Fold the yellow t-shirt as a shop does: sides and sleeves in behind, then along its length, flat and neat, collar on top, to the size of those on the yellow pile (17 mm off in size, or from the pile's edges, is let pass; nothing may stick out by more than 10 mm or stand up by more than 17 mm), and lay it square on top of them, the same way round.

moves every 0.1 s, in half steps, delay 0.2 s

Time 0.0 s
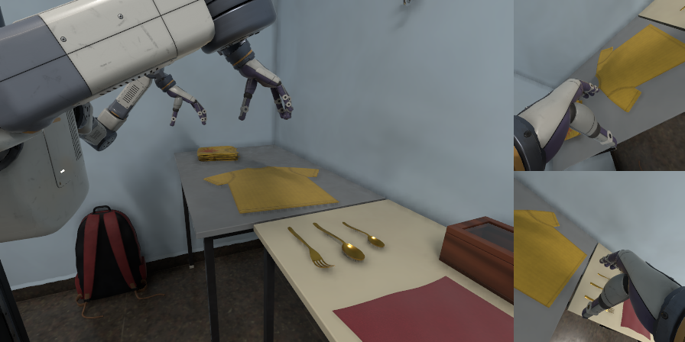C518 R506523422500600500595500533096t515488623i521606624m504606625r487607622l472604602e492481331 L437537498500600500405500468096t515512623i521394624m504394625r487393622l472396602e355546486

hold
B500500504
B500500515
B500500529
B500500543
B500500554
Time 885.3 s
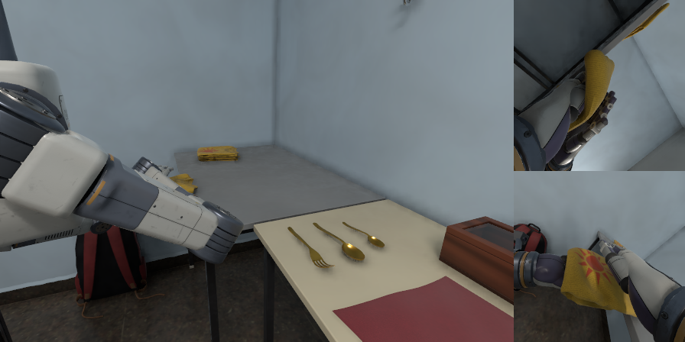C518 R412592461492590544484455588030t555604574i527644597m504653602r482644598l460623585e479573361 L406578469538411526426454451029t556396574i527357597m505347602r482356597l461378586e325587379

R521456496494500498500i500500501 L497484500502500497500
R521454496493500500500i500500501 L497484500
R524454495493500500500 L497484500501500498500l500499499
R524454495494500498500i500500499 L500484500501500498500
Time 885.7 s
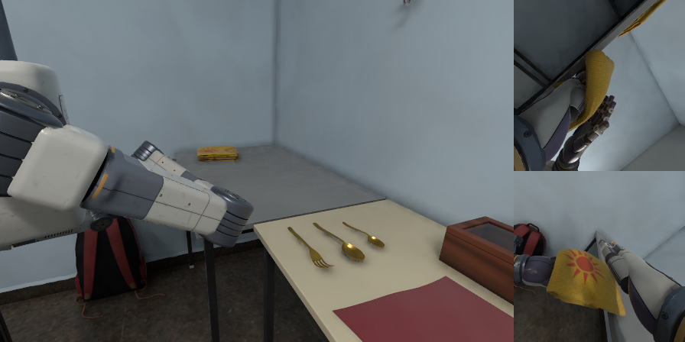C518 R417583460493591540483459590030t555604574i527644596m504653602r482644598l460623585e485566363 L405575470536410524425456450029t555396574i527357597m505347602r482356597l460378586e324587378

R522460494494500498500i500501498 L500486500501500498500l500498498
R521464496493500500500 L499484502l500498498
R520466497i500501498 L498484503501500498500
R517468498496500499500i500502497 L499484502
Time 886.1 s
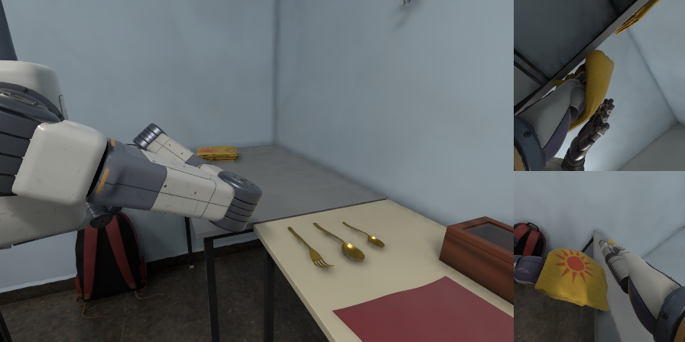C518 R422572458494593535483464592029t555604574i527642599m504653602r482644598l460623585e490557365 L405571470535410524425457449029t555396574i527357597m505347602r482356597l460376584e324586378

R515472496 L500484503501500498500
R515472496496500499500i500502497 L499482504l500501501
R516472499e513470502 L499482504501500498500
R516472499496500499500 L499482504l500501501
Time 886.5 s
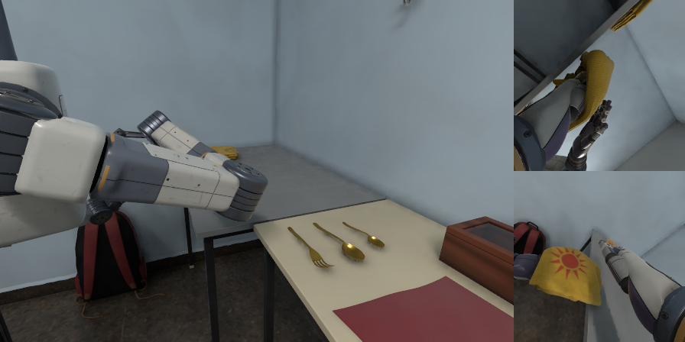C518 R426566458494594532483467593029t555604574i526641600m504653602r482644598l460623585e492552366 L405567470535409523425459449029t555396574i527357597m505347602r482356597l460376584e324586379

R515476496 L502482504e494500508
R515478496497500500500 L502480504501500498500e494500508
R514476498498500499500 L501480506e495500506
R516478499498500499500 L501480506e498502506
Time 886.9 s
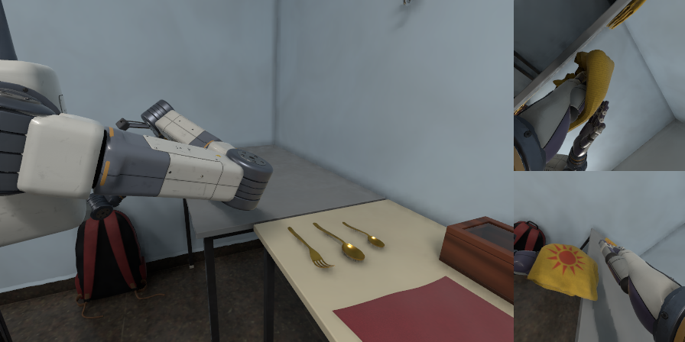C518 R429561457494595530483469594028t555604574i526641600m504653602r482644598l460623585e495547366 L405563471534409522424459449029t555396574i527357597m505347602r482356597l460377585e323586380

R513482500497500500500 L501480506e498502506
R513482500497500500500 L501480506e497500508
R510486500 L502484504e498500506
R506494499498500499500 Le500502503
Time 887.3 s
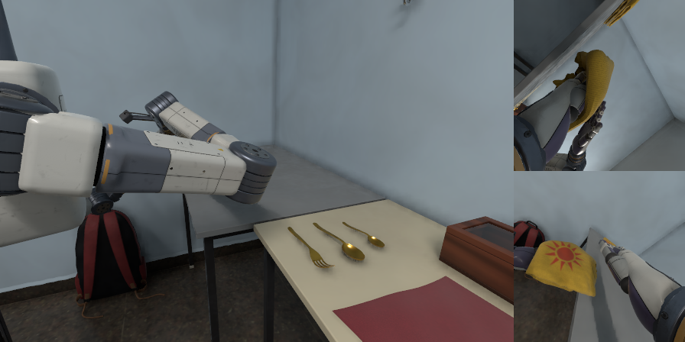C518 R432556457494596529483471594028t555604574i526641600m504653602r482644598l460623585e496543365 L405559472534408522424460449029t555396574i527357597m505347602r482356597l460377585e322586382

L500498500
hold
hold
hold
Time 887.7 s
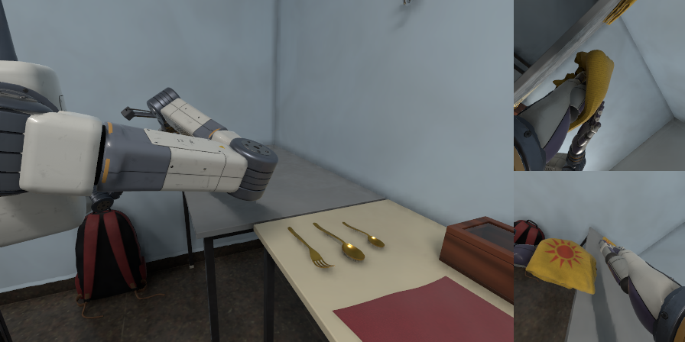C518 R433555457495596528483472594028t555604574i526641600m504653602r482644598l460623585e497542365 L405558473534408522424460449029t555396574i527357597m505347602r482356597l460377585e322587382

hold
hold
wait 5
R507500490500502500500 L498492509
R516500482500506500500 L497484518
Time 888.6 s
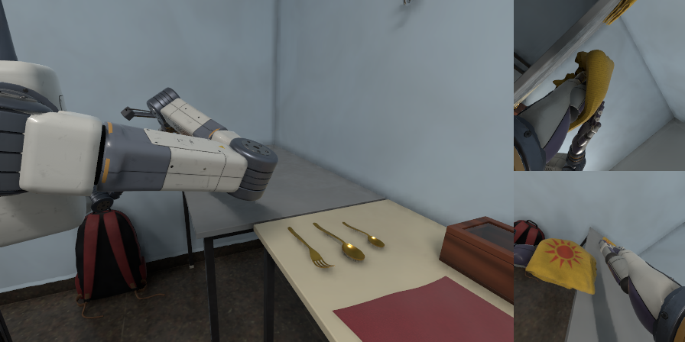C518 R433555457495596528483472594028t555604574i526641600m504653602r482644598l460623585e497542365 L405558473534408522424460449029t555396574i527357597m505347602r482356597l460377585e322587382

R520500477500508500500 L495482524
R520502477500506500500 L496482525
R518502476502506501500 L498484529
R520500477502506501500 L497484530497500500500
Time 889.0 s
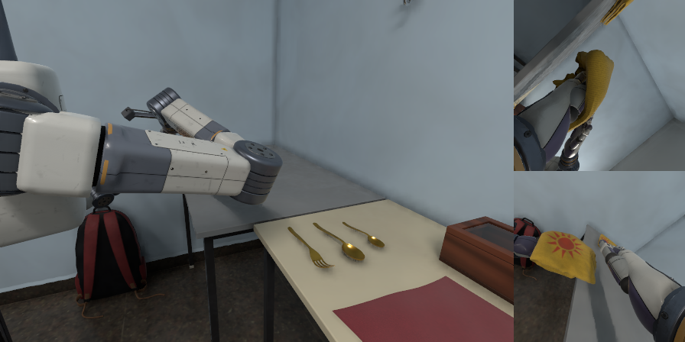C518 R436556452496596528487471595028t555604574i526641600m504653602r482644598l460623585e499543361 L404555477534408522424460449029t555396574i527357597m505347602r482356597l460377585e321587386

R517500478500506500500 L499484532497502500500
R517500478500508500500 L499486532
R517500478500508500500 L499488534
R517500478500506500500 L499488537499500502500
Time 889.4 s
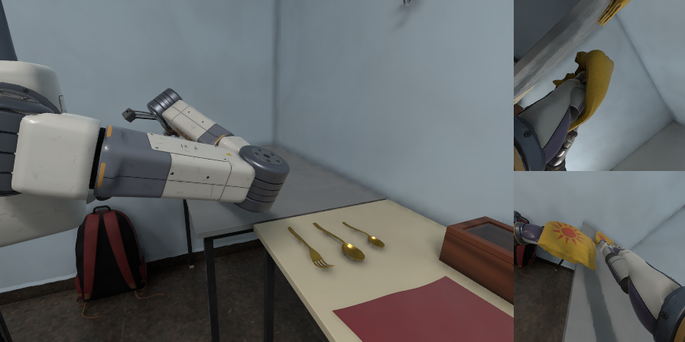C518 R440556447497596529492470595028t555604574i526641600m504653602r482644598l460623585e502545357 L404551484534409523424459450029t555396574i527357597m505347602r482356597l460377585e319589394

R517502478500506500500 L500488540499502502500e488498549
R517502478500506500500 L497490543
R516500479500506500500 L500490550500502500500
R516500479498506499500 L503490552
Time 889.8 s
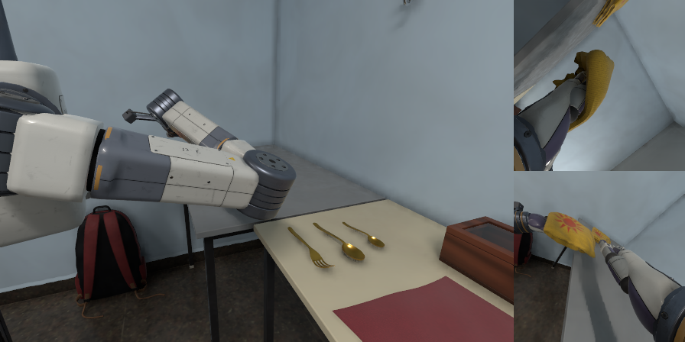C518 R444556443498595530496470595028t555604574i526641600m504653602r482644598l460623585e504545352 L403549493535409523424458451029t555396574i527357597m505347602r482356597l460377585e318589404

R516502479500506500500 L504490558499502502500
R516502479500508500500 L504490561
R514500478500508500500 L504490561499504502500
R514500478501506498500 L506492562
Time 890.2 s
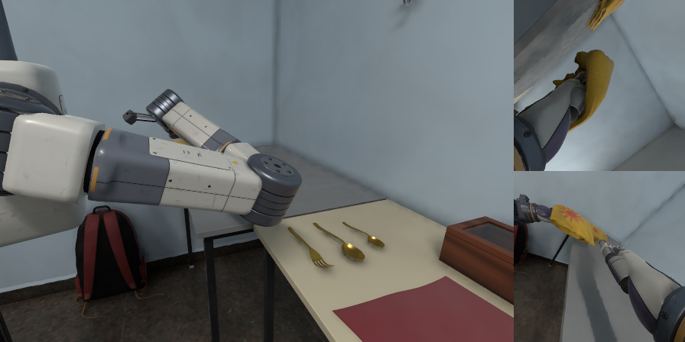C518 R447556438500595530501470595028t555604574i526641600m504653602r482644598l460623585e505546348 L404547505536409522423457452029t555396574i527357597m505347602r482356597l460377585e318589416

R514500478500506500500e508498479 L507492563499502502500
R516502479500506500500e510494477 L507492563497502500500
R517502478500506500500 L507492560497504500500
R514502478500506500500 L509494557
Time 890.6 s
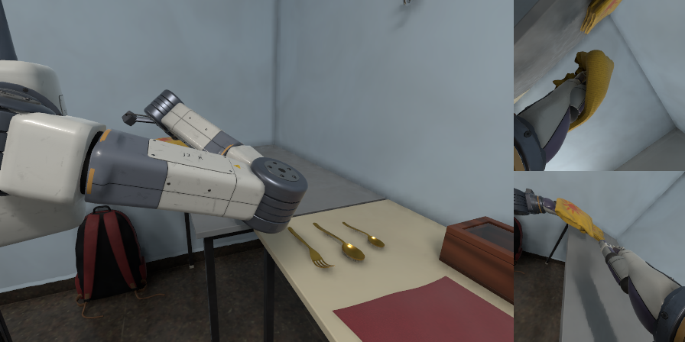C518 R450556434501595530505470595028t555604574i526641600m504653602r482644598l460623585e507546344 L405546517538410522423456454029t555396574i527357597m505347602r482356597l460377585e319587427

R514502478500506500500 L509496554499502502500
R513504480500506500500 L509496552499502502500e507482550
R514504478500508500500 L508496546499502502500
R514504478500508500500 L510498543499502502500
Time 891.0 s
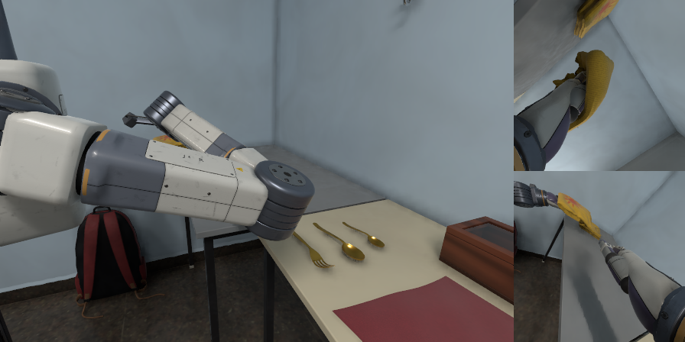C518 R454556429503595531510469595028t555604574i526641600m504653602r482644598l460623585e508546339 L407544529539410522422456456029t555396574i527357597m505347602r482356597l460377585e321584439

R514504478500506500500 L510500540499502502500
R513504480500506500500 L510498540499502502500
R511504478500506500500 L510498540499502502500
R511504478500506500500 L509498537499502502500
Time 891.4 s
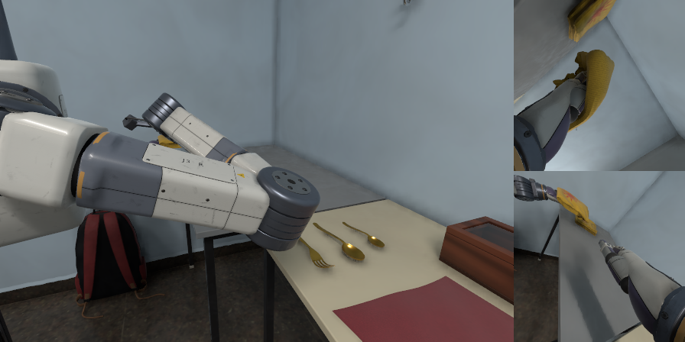C518 R457557424505595531515469594028t555604574i526641600m504653602r482644598l460623585e509548333 L410544540540411521422454458029t555396574i527357597m505347602r482356597l460377585e324580450

R513504480500506500500 L511500536499502502500
R513504480500506500500 L511498536499502502500
R513504480500506500500 L512498534499502502500
R513504480501506498500 L511498531499502502500
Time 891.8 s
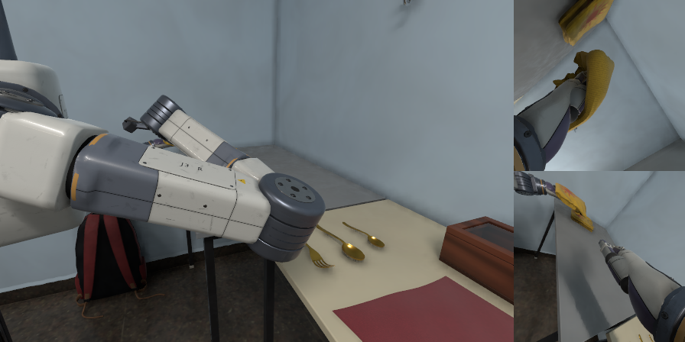C518 R460558420506595531520469593028t555604574i526641600m504653602r482644598l460623585e510549328 L412544548542412521421453460029t555396574i527357597m505347602r482356597l460377585e328577457

R511506478501506498500 L511498531499502502500
R510506480500506500500 L511498528
R507504488
L502500504
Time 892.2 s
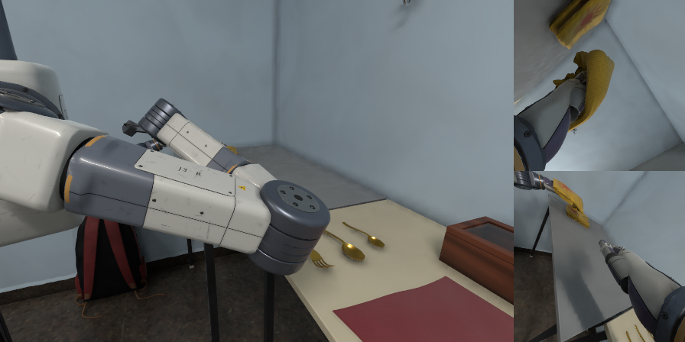C518 R462559416508595531523468592028t555604574i526641600m504653602r482644598l460623585e510549324 L414544554543412521421453461029t555396574i527357597m505347602r482356597l460377585e331575462

L500500500
hold
hold
hold
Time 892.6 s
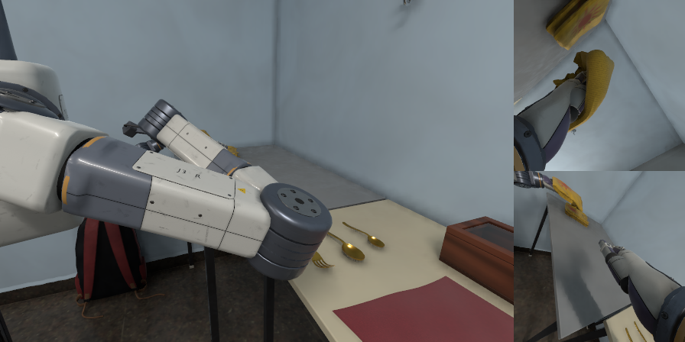C518 R463560415508595531524468592028t555604574i526641600m504653602r482644598l460623585e510550322 L415544555543412521421452461029t555396574i527357597m505347602r482356597l460377585e332574463

L500500500500502500500
R500500500500502500500
hold
hold
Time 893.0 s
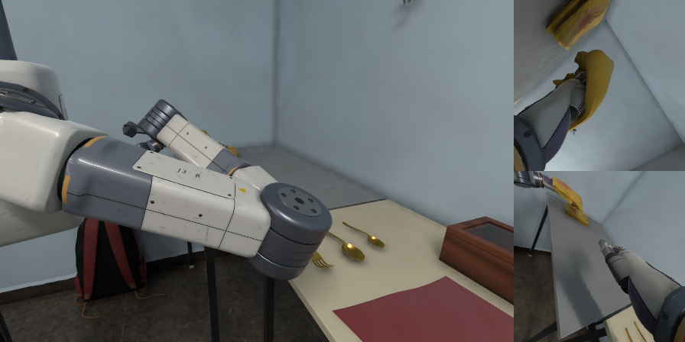C518 R463560415508595531525468592028t555604574i526641600m504653602r482644598l460623585e510550323 L415544555543412521421452461029t555396574i527357597m505347602r482356597l460377585e332574463

hold
hold
L500498500
R500506500e503498502 Le495500504
